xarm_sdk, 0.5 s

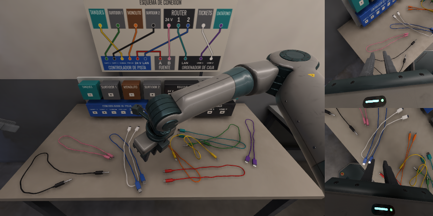R 450 50 145, 22 20 -95, 69 -73 1, 30. L 503 555 242, 47 -33 -82, -57 -83 0, 29. Base. Head 0 36. Camera 140 1 590, 81 0 -59, 0 -100 0
right.set_servo_cartesian([449.6, 50.3, 145.5, 179.6, -17.5, 43.6])
right.set_gripper_position(196)
left.set_servo_cartesian([502.6, 554.9, 241.7, 179.9, -35.0, -34.3])
left.set_gripper_position(196)
base.move(0.0, 0.0, 0.0)
head.move(-0.1, 36.0)

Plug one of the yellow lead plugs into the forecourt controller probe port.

right.set_servo_cartesian([411.6, 147.0, 74.8, 179.6, -15.1, 45.0])
left.set_servo_cartesian([502.7, 554.8, 241.9, 179.9, -35.0, -34.4])
base.move(0.0, -0.1, 0.0)
